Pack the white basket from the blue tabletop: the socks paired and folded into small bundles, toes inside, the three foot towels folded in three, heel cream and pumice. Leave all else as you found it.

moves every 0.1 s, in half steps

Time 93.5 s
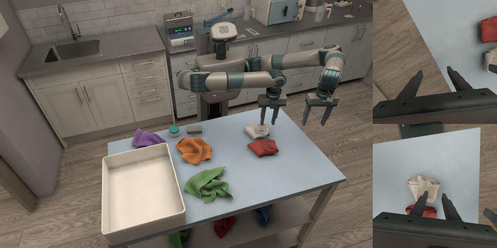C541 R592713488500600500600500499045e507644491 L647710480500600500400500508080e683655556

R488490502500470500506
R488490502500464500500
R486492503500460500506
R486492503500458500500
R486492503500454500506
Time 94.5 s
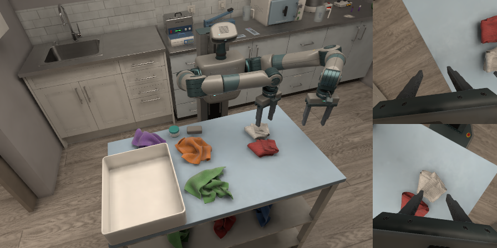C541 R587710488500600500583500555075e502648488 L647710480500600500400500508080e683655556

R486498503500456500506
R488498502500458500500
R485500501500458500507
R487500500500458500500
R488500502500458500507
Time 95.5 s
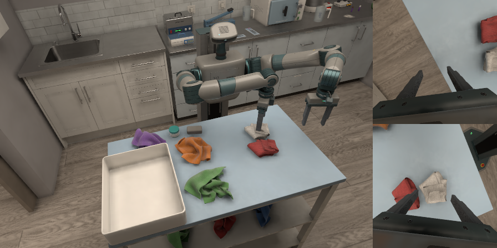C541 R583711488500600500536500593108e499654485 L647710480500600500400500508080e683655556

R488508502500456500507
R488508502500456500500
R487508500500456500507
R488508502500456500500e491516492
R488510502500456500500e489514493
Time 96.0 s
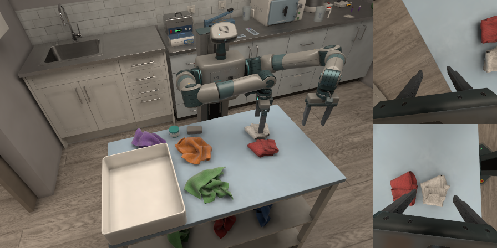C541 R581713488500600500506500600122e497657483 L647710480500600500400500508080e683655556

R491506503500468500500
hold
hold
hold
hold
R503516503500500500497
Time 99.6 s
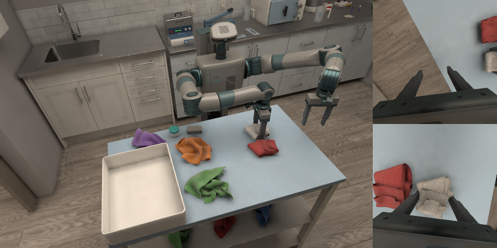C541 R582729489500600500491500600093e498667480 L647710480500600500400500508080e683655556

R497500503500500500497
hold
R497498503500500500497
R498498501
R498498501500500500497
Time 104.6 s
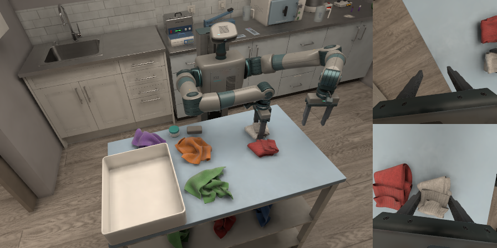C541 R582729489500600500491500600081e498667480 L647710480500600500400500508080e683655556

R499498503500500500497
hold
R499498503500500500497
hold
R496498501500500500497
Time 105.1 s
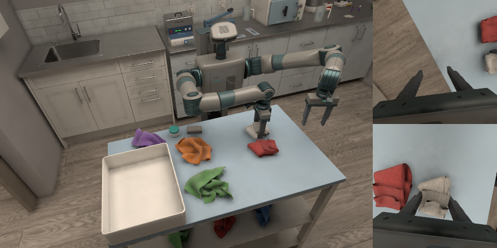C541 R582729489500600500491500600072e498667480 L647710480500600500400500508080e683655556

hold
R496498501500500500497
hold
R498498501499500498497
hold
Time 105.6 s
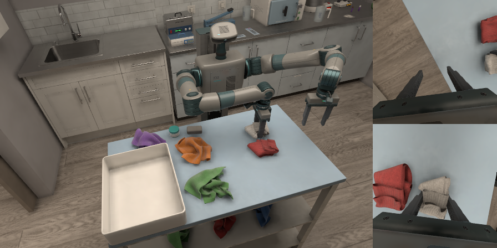C541 R582729489500600500491500600066e498667480 L647710480500600500400500508080e683655556

R499498503500500500497
hold
R499500503500500500497
hold
R498498501500500500497
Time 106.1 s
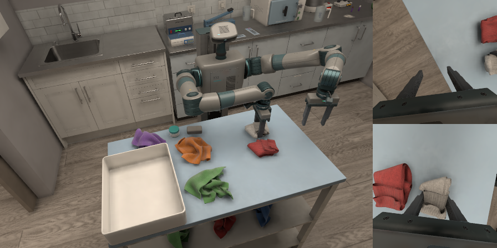C541 R582729489500600500491500600058e498667480 L647710480500600500400500508080e683655556

R498498501
R498498501500500500497
hold
R496498501499500498497
hold
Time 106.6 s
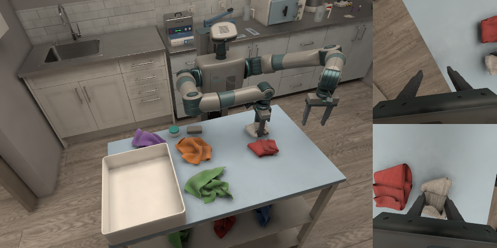C541 R582729489500600500491500600052e498667480 L647710480500600500400500508080e683655556

R499498503500500500497
hold
R499498503500500500497
hold
R496498501500500500497
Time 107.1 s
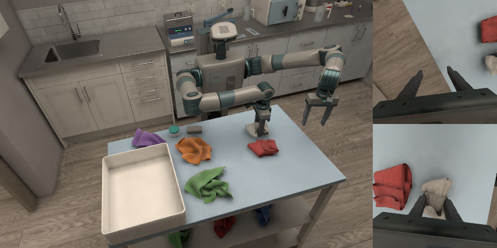C541 R582729489500600500491500600044e498667480 L647710480500600500400500508080e683655556

hold
R498500501500500500497
hold
R498500501500500500497
hold
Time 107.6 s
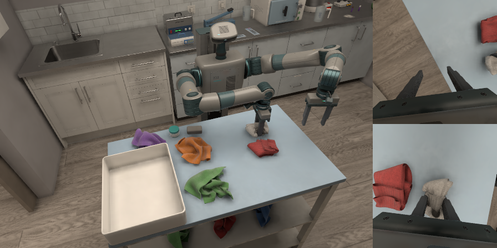C541 R582729489500600500491500600039e498667480 L647710480500600500400500508080e683655556

R499498503500500500497
hold
R499498503500500500497
hold
R496498501500500500497
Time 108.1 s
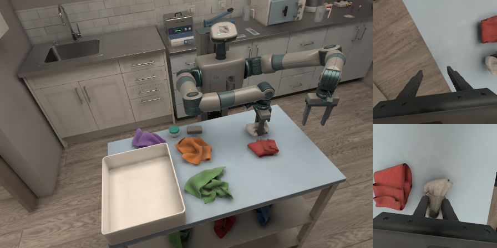C541 R582729489500600500491500600032e498667480 L647710480500600500400500508080e683655556

hold
R498498501499500498497
hold
R498500501500500500497
hold
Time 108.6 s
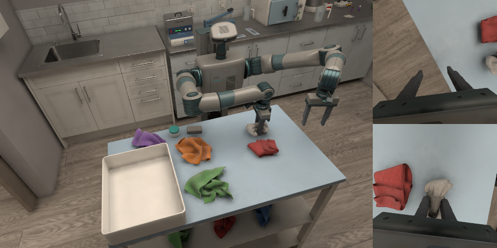C541 R582729489500600500491500600029e498667480 L647710480500600500400500508080e683655556

R499500503500500500497
hold
R499498503500500500497
hold
hold
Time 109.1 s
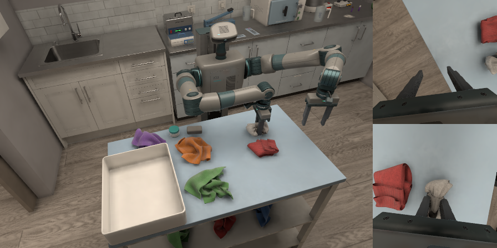C541 R582729489500600500491500600026e498667480 L647710480500600500400500508080e683655556

R496500501500500500497
hold
hold
R498498501
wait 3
R496480501
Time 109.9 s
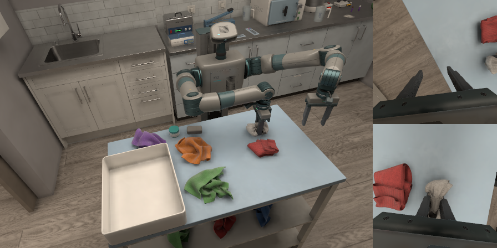C541 R582729489500600500491500600025e498667480 L647710480500600500400500508080e683655556

R494460502
R492446501
R489442499
R487444498
R484444497
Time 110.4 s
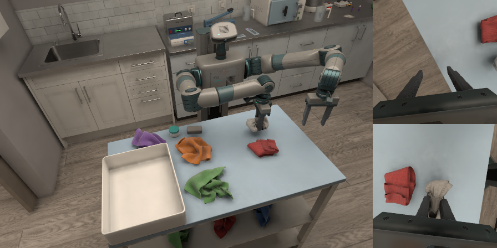C541 R581719488500600500491500600025e497662482 L647710480500600500400500508080e683655556

R477446493
R469448489500498500500
R453450480
R441450473
R425450466500498500500
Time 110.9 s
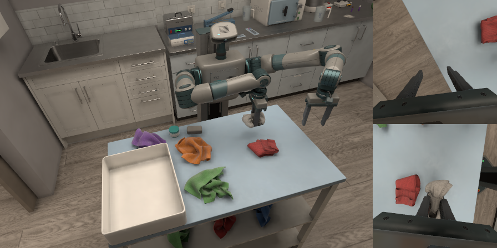C541 R573708485500600500491500600025e491657483 L647710480500600500400500508080e683655556

R415452459500496500500e424482506
R404454452e412468515
R396456448500496500500e407468518
R392460448500496500500e407476518
R389464446500496500500e407474525
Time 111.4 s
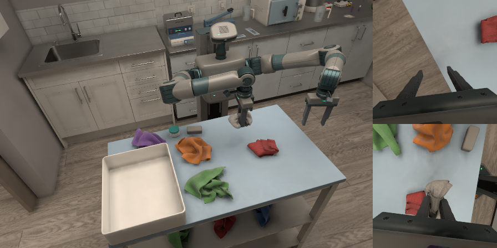C541 R553699475500600500488500599025e473652485 L647710480500600500400500508080e683655556

R391472446498496501500e411482523
R391476446498496501500e417492522
R392480448500494500500e422504518
R389486446e424496525
R386488443500494500497e425498527
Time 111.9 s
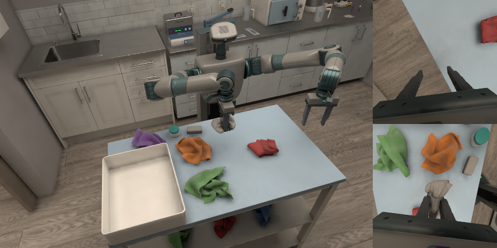C541 R531695463501600501484500599025e454650491 L646710480500600500400500508080e683655556

R382488442e429504526
R377488440499494503500e431504527
R374490439e434500530
R372492437499494503500e439504527
R372492437498494501500e444510523
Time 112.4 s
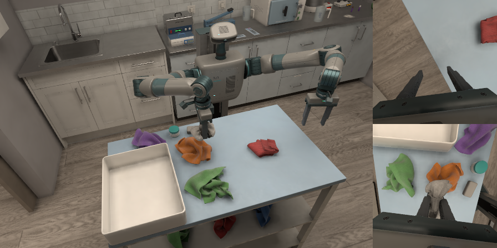C541 R505694450500600500481500598024e439649497 L646710480500600500400500508080e683655556

R372494439500494500500e451504525
R375494441e460502524
R380496443498496501500e468506517
R386494448499496503500e476512510
R391498450499496503500e479516507
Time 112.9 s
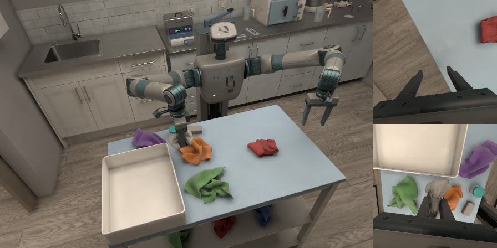C541 R480693438501600501477500597024e430651502 L646710480500600500400500508080e683655556

R396500454499496503500e484514503
R401504455498496501500
R404506458498496501500
R409508461
R411508462499496503500
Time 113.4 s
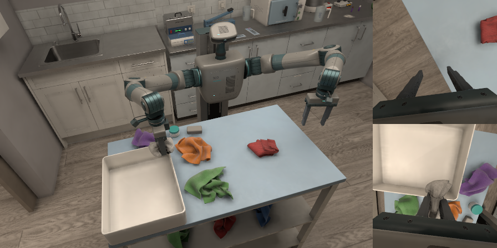C541 R460694429501600500475500597024e426654503 L646710480500600500400500508080e683655556

R414510463
R420512468
R444508479
R469504489
hold
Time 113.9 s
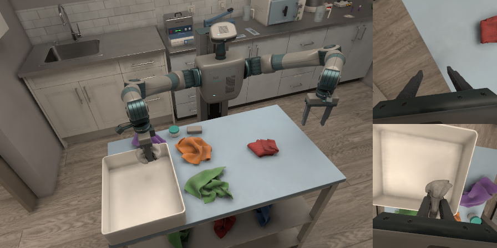C541 R447696424500600500474500597024e426656502 L646710480500600500400500508080e683655556

hold
hold
hold
R501496502500498500500
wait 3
R501498504
hold
hold
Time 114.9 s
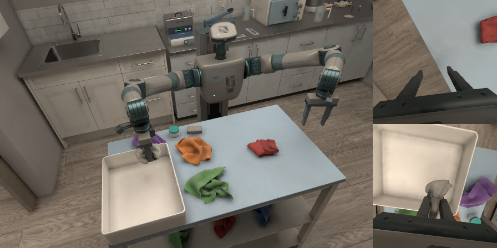C541 R447696424500600500473500596024e426656502 L646710480500600500400500508080e683655556

hold
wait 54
R505524515
R507550527
R508572537e453534522
R508574535
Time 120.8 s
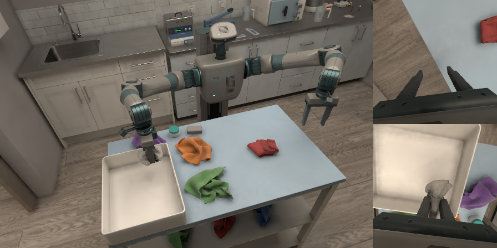C541 R448704427500600500473500596024e421660504 L646710480500600500400500508080e683655556

R508570529
R508564523
R504558513
R503552508
R501546504
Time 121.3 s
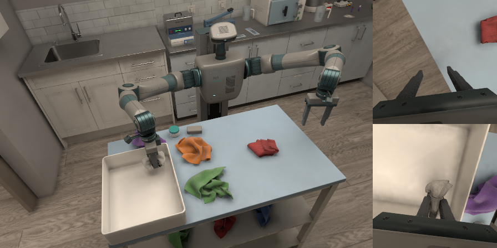C541 R449718430500600500473500596024e415666507 L646710480500600500400500508080e683655556

R501542504
R501538504499500498500
R501532502
R499520503
R501508502
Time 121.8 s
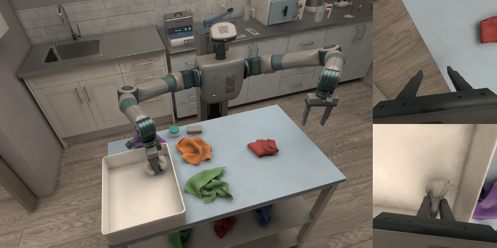C541 R449725431501600500473500596024e413670507 L646710480500600500400500508080e683655556

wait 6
R503496501
hold
hold
hold
R501498504
hold
hold
hold
R501498502
R501502502
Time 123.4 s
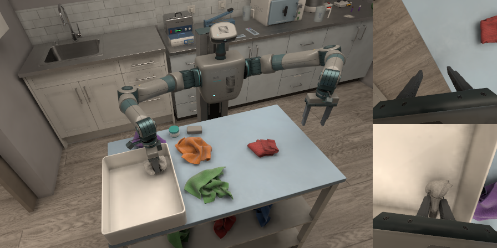C541 R450725431501600500473500596024e413670507 L646710480500600500400500508080e683655556

R499506503501500502500
R499508503
R499508503
R501506502
hold
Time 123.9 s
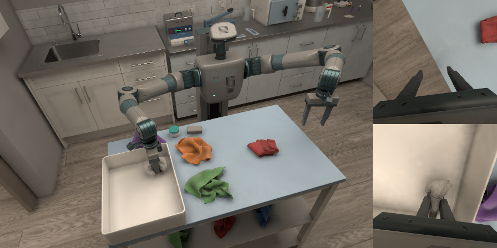C541 R449727431500600500473500596024e413670507 L646710480500600500400500508080e683655556

hold
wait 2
R501500502498500501510
hold
R499498503498502501520
R499498503
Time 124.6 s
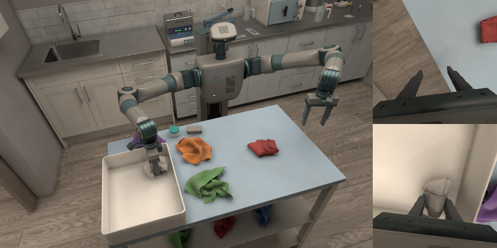C541 R449727431500600500474500596050e413671507 L646710480500600500400500508080e683655556

R499498503500500500517
R501498502
R501498502500500500517
hold
R501496502500500500516
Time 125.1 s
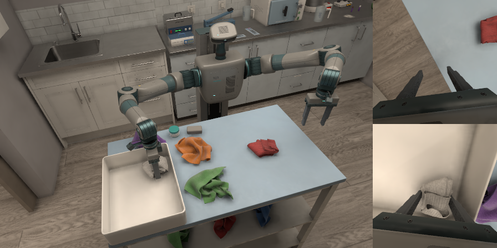C541 R449727431500600500474500597084e413671507 L646710480500600500400500508080e683655556

hold
hold
R501498502
hold
R501492502
